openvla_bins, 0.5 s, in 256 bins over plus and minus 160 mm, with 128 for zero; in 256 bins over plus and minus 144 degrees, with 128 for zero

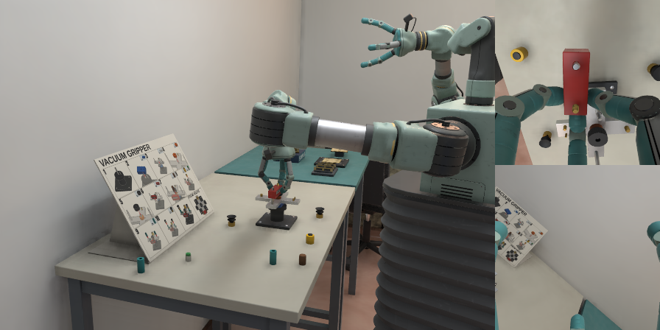R 388 -390 1508, -100 5 7, 5 -35 93, 142, tips 0 -82 147, 71 41 147, -71 41 147. L 89 65 1374, -1 97 23, -99 2 -12, 17, tips 0 18 146, 18 -11 146, -10 -5 145. Base. Camera 538, 1 -97 -24

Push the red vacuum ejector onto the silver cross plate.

128 128 128 128 128 128 255 128 128 128 128 128 128 128 128 128 168 124 194 128 125 127 4 128 128 128 128 128 128 128 128 128 128 128 128
